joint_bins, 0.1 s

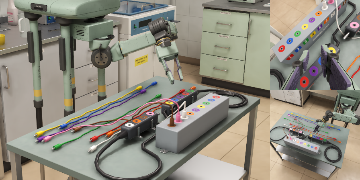R joints -35 110 71 99 95 70 -21, 815 -232 1007, 60 -35 -72, -69 -69 -24, 26. Torso joints 530. Base. Camera 1705 -1760 1576, -55 77 -33, 81 59 1

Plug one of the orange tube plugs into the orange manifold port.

122 128 125 125 116 138 148 56 128 128 128 128
